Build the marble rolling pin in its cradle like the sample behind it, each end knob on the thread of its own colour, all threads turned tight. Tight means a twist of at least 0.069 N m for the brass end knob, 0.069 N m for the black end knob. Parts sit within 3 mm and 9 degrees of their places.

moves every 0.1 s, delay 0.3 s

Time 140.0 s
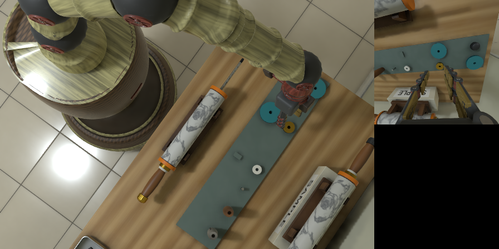C585 R565806281511596475569511571043e480670316

R505527493
R503522495
R501513496
R499505499
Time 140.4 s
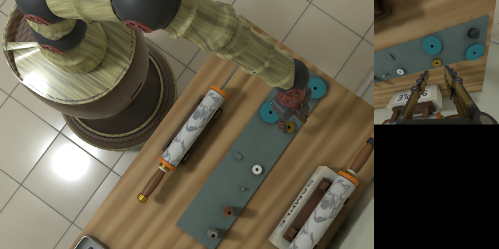C585 R569813278521594474577500563043e482674315

hold
hold
hold
R499503499
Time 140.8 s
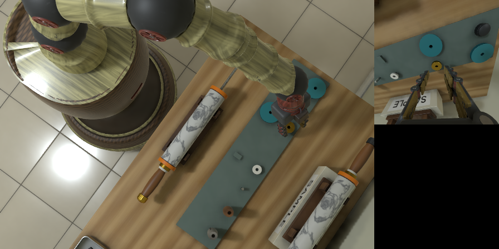C585 R570820276521594474578500563043e486678313

R499508498
R499513498500501500500
R500514499
R499510500
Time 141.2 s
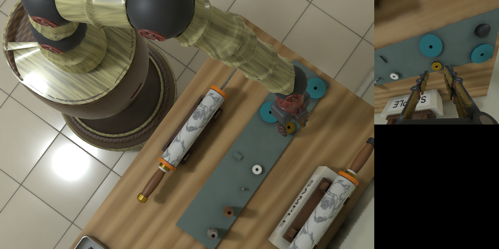C585 R570821276522594474577500563043e486679313

R498505500
hold
R498500500
hold
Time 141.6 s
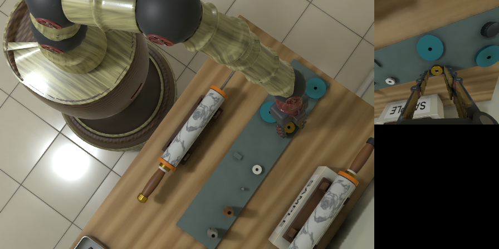C585 R571827275521594473578500563043e489683312

R499500500500500500482
hold
hold
hold
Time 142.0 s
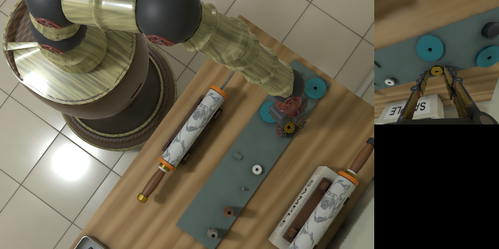C585 R571827275522594473578500563043e489683312

hold
hold
hold
R497500499
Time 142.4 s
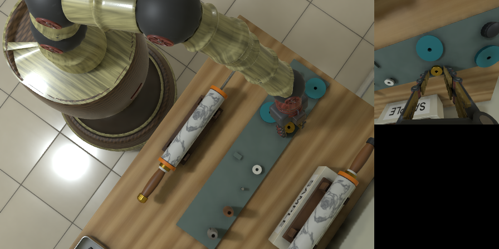C585 R571827276522594474578499563039e489683312

hold
R497500499500500501492
hold
hold
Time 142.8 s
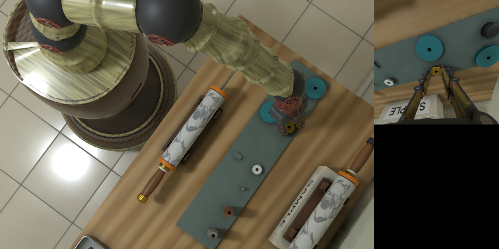C585 R571827276522594474578499563032e489683312

R498500500499500500500
hold
hold
hold
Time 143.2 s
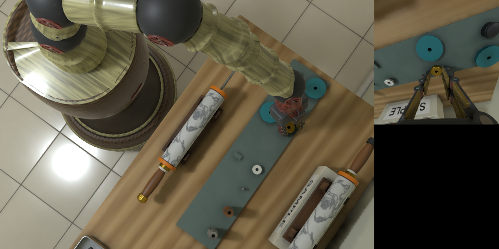C585 R571827276522594474578500563032e489683312

hold
R498494500
R498487500
R499476501500499501500
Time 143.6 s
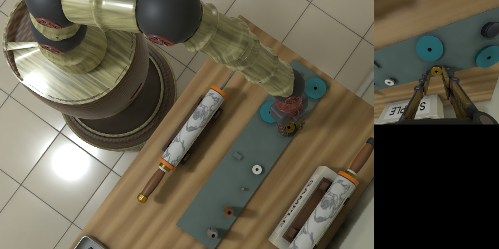C585 R571827276522594473578500563032e489683312

R498470503500498502500
R497475507500494506500
R496485513500491511500
R495494517500490514500
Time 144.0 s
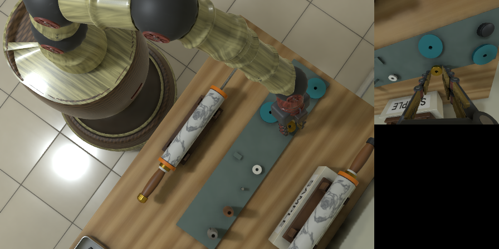C585 R571821276521594473577501563032e487680313

R495497518499489515500
R495498519499488515500
R495497519499488515500
R494497519500488515500
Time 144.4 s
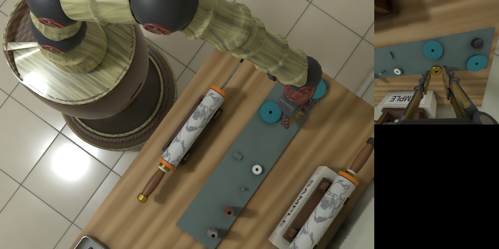C585 R569816282509596475567513573032e487677315

R494498519500488516500
R494498519500488516500
R494499519499488515500
R494498519499488515500
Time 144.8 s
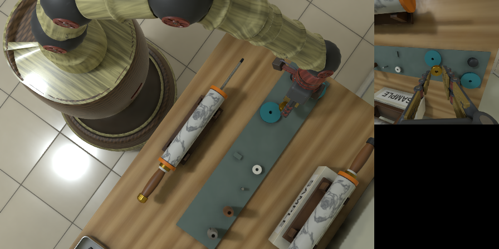C585 R568815290491596475549526583032e494679319

R493499520499488515500
R493499520500488515500
R492500520500488515500
R493499520499488515500
